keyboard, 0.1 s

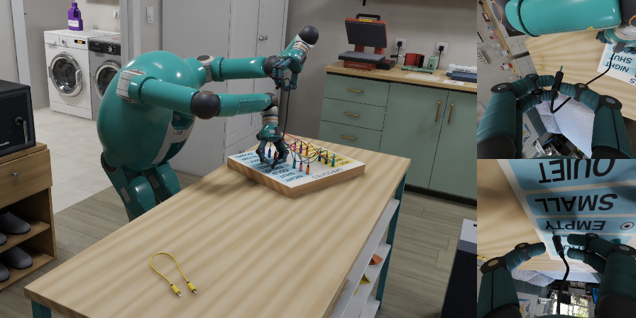R 161 634 1637, 11 87 -48, 82 20 54, 29, tips 0 -24 129, 12 23 131, -12 22 130. L 162 343 1633, -43 68 -60, 59 71 39, 2, tips 0 12 130, 12 -10 131, -12 -5 130. Base. Camera 705, 2 35 94, 100 -6 0

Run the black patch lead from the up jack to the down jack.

R> d2 f1 s2 k2 e1 L> x2
